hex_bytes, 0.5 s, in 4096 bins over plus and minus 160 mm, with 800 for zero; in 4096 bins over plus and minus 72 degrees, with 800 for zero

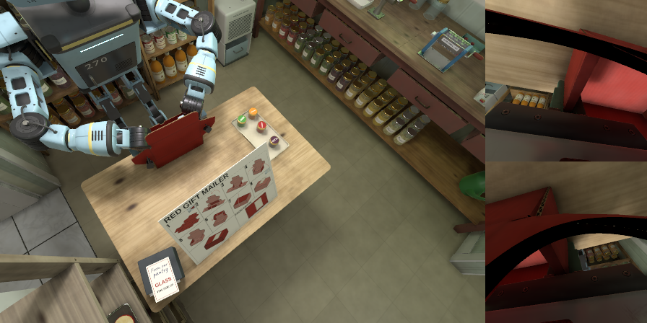R -317 929 445, -19 95 26, -81 -1 -58, 9. L -136 922 570, -12 98 18, -81 1 -59, 9. Base. Camera 950, 9 91 40, 99 -10 0

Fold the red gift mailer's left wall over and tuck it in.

800800800800800800FFF82280084D802728803EB5800800800
